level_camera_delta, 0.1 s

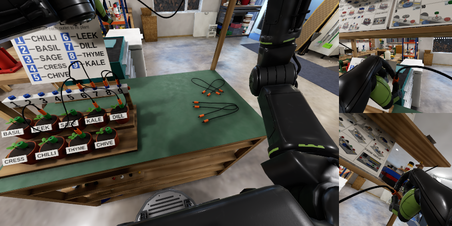R 168 -77 564, -12 55 82, -2 -83 56, 2, tips 17 34 106, 20 57 108, 7 45 62, -10 43 56, -22 42 51. L -218 65 507, 15 59 80, 68 53 -52, 2, tips 18 -34 106, 18 -57 108, 7 -45 62, -10 -42 56, -22 -42 51. Base. Camera 490, 0 74 67, 100 0 0

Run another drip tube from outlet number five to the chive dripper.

R513524493483502499498t501508497i500493496m500500500r500500500l501500500 L472458497509498513498t500493497i501508496m500500500r500500500l501500500 B500500500
